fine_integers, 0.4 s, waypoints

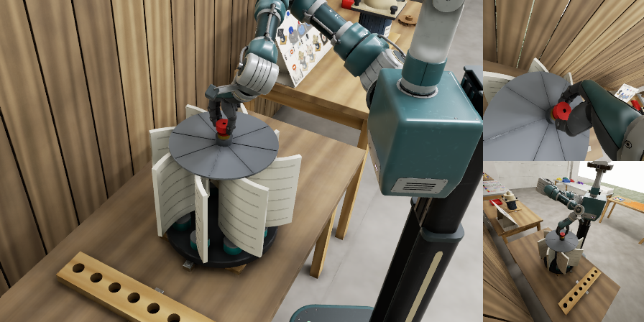R 445 -136 1070, 1 0 -100, 56 -83 0, 30, tips 12 23 124, 23 67 125, 7 70 125, -10 42 56, -22 42 51. Base. Camera 416 863 1801, -2 -76 -64, -100 -1 4
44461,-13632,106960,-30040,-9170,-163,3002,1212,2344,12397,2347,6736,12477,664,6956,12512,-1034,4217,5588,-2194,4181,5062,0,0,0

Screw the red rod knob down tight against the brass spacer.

44405,-13753,107122,-29668,-10467,-58,2879,1237,2213,12400,2351,6839,12478,642,7048,12514,-1031,4136,5585,-2138,4138,5088,-8,15,3
